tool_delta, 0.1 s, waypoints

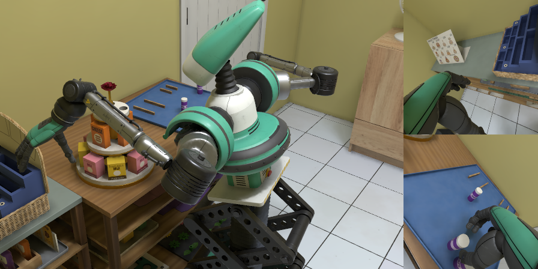R 134 899 1806, 0 100 0, -98 0 21, 42, tips 15 18 124, 24 75 125, 6 75 125, -10 40 66, -22 39 59. L -379 664 959, 1 100 -1, 99 -1 16, 96, tips 15 12 123, 21 -106 124, 4 -106 125, -13 -107 122, -28 -104 102. Base. Camera 1753, 1 52 86, 100 -2 0

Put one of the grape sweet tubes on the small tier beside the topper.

R500500501500500500499t500500500i500500500m500500500r500500499l501500499 L500499501501500500500
